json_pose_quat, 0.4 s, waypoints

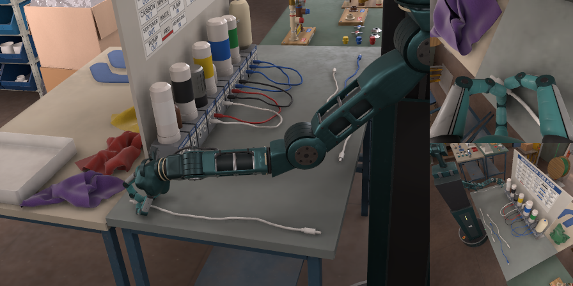R 248 -678 7, 0 -58 -82, 0 82 -58, 3, tips 0 0 125, 13 7 136, -13 7 136. Base. Camera 1225 36 850, -78 -37 -50, -36 92 -12
{"arm": {"position": [0.248, -0.678, 0.007], "rotation": [0.001, 0.001, 0.953, -0.302], "gripper": 0.003, "thumb": [0.000, 0.000, 0.125], "index": [0.013, 0.007, 0.136], "middle": [-0.013, 0.007, 0.136]}, "base": [0.000, 0.000, 0.000]}

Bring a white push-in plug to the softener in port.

{"arm": {"position": [0.246, -0.670, 0.027], "rotation": [-0.002, 0.010, 0.954, -0.300], "gripper": 0.000, "thumb": [0.000, -0.007, 0.131], "index": [0.000, 0.000, 0.125], "middle": [0.000, -0.001, 0.125]}}
